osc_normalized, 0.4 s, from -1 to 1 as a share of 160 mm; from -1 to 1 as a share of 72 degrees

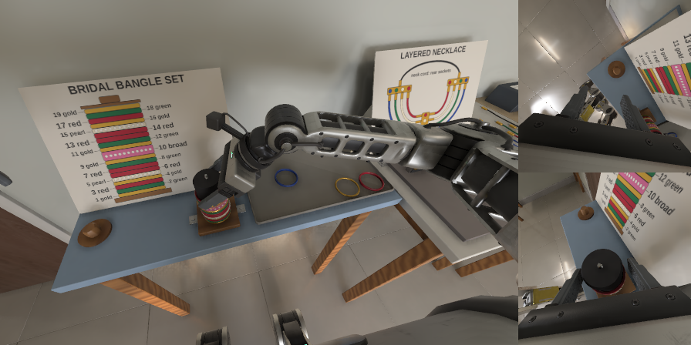R 392 38 118, 14 69 -71, 98 -20 0, 79. L 357 354 227, 0 0 -100, 70 -71 0, 60. Base. Head -11 48. Camera 117 -16 453, 65 -13 -75, -20 -98 0

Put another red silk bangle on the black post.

[-0.012, -0.090, -0.002, 0.000, 0.000, 0.000, -0.44, 0.000, 0.000, 0.000, 0.000, 0.000, 0.000, -0.09, 0.000, 0.000, 0.000, 0.000, 0.000]
